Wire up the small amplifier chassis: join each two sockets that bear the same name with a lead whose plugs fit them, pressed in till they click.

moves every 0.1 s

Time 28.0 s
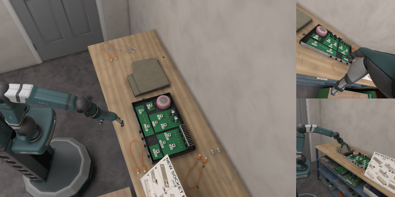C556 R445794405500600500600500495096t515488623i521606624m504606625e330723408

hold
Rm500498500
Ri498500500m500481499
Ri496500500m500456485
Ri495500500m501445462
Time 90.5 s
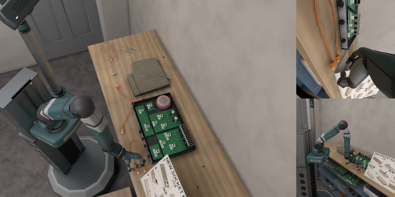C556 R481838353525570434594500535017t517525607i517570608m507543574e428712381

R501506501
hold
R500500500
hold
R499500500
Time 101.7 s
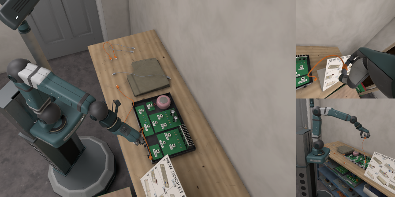C556 R482743357517598505582489443004t518533606i518560607m507544563e369682405

hold
hold
hold
hold
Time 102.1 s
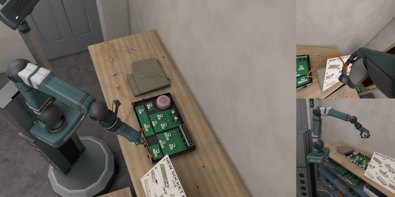C556 R482743357517598505582489443004t518533606i518560607m507544563e369682405

hold
Rt499507495m500501500 B498500501
B492500502
B484500504
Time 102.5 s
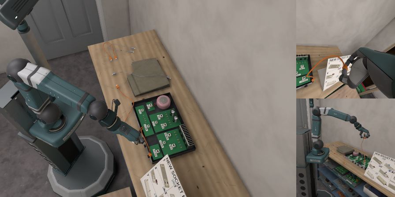C556 R481743358517598505582489444005t517533606i518560607m507545563e368682406

B475500506
R498499501 B467500508
B459500510
B453500512
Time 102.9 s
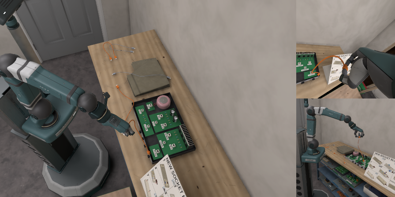C556 R469743369517598506584489446005t517533606i518560607m507545563e356682412

B447499515
B442499517
B438499517
B434499518
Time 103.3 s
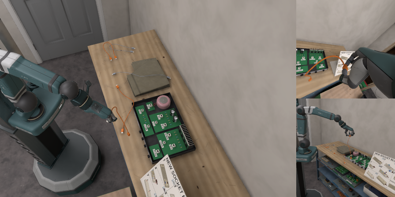C556 R451743384516598506586489450005t517533606i518560607m507545563e334682423

B431499520
R500500501 B429499521
B429499522
B429499522
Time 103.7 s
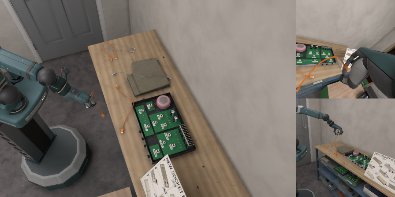C556 R421743406516598507589489456005t516533606i518560607m507545563e306682435

B430499521
B433499520
B436499519
R501500499 B440499518
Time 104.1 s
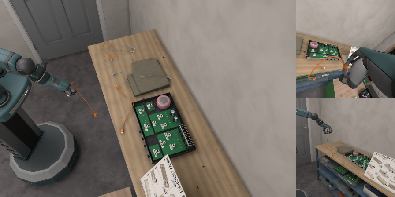C556 R396743422516598508592489462005t516533606i518560607m507545563e278682445

B445499516
B451499514
B457499512
B464499510
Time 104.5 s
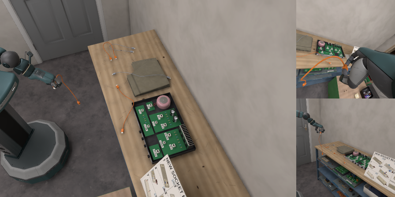C556 R379743432515598509593489465005t516533606i518560607m507545563e257682451

B472499508
B480500505
B488500502
B497500502
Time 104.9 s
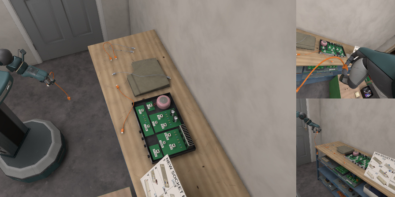C556 R369743436515598509594489467005t516533606i518560607m507545563e248682453

B504500507
B510500516
B516500526
R500500501 B523500535
